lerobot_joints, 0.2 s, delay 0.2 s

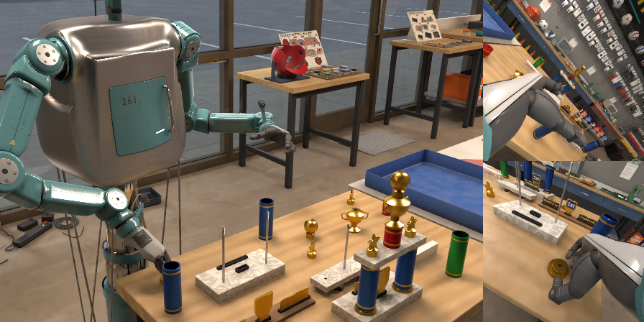R joints 32 45 -91 108 -16 -54 120, 337 -134 22, 7 37 -93, 98 -19 0, 30, tips 16 16 107, 16 78 107, 6 43 75. L joints -20 13 39 102 110 -73 10, 322 328 247, 25 -97 3, -96 -24 14, 96, tips 15 12 123, 21 -106 124, 4 -106 125. Torso joints 436. Base. Camera 1222 -909 781, -59 72 -36, 77 64 1
{"right_j1.pos": 31.5, "right_j2.pos": 45.1, "right_j3.pos": -90.8, "right_j4.pos": 108.2, "right_j5.pos": -15.7, "right_j6.pos": -53.8, "right_j7.pos": 120.2, "right_grip.pos": 31, "right_thumb_x.pos": 16.3, "right_thumb_y.pos": 16.0, "right_thumb_z.pos": 107.1, "right_index_x.pos": 16.0, "right_index_y.pos": 78.0, "right_index_z.pos": 107.2, "right_middle_x.pos": 6.4, "right_middle_y.pos": 43.4, "right_middle_z.pos": 74.5, "left_j1.pos": -19.9, "left_j2.pos": 13.3, "left_j3.pos": 38.9, "left_j4.pos": 101.8, "left_j5.pos": 110.3, "left_j6.pos": -72.7, "left_j7.pos": 9.8, "left_grip.pos": 100, "left_thumb_x.pos": 15.1, "left_thumb_y.pos": 11.9, "left_thumb_z.pos": 123.1, "left_index_x.pos": 21.2, "left_index_y.pos": -105.6, "left_index_z.pos": 124.3, "left_middle_x.pos": 4.1, "left_middle_y.pos": -106.1, "left_middle_z.pos": 125.3, "t1.pos": 436.2, "forward.pos": 0.0, "left.pos": 0.0, "turn_left.pos": 0.0}

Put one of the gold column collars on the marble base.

{"right_j1.pos": 31.3, "right_j2.pos": 44.7, "right_j3.pos": -91.0, "right_j4.pos": 107.4, "right_j5.pos": -16.3, "right_j6.pos": -53.9, "right_j7.pos": 121.0, "right_grip.pos": 31, "right_thumb_x.pos": 16.2, "right_thumb_y.pos": 15.8, "right_thumb_z.pos": 107.0, "right_index_x.pos": 15.5, "right_index_y.pos": 78.0, "right_index_z.pos": 106.9, "right_middle_x.pos": 6.3, "right_middle_y.pos": 44.0, "right_middle_z.pos": 74.8, "left_j1.pos": -19.9, "left_j2.pos": 13.3, "left_j3.pos": 38.9, "left_j4.pos": 101.7, "left_j5.pos": 110.3, "left_j6.pos": -72.7, "left_j7.pos": 9.8, "left_grip.pos": 100, "left_thumb_x.pos": 15.1, "left_thumb_y.pos": 11.9, "left_thumb_z.pos": 123.1, "left_index_x.pos": 21.2, "left_index_y.pos": -105.6, "left_index_z.pos": 124.3, "left_middle_x.pos": 4.1, "left_middle_y.pos": -106.1, "left_middle_z.pos": 125.3, "t1.pos": 436.6, "forward.pos": 0.0, "left.pos": 0.0, "turn_left.pos": 0.0}
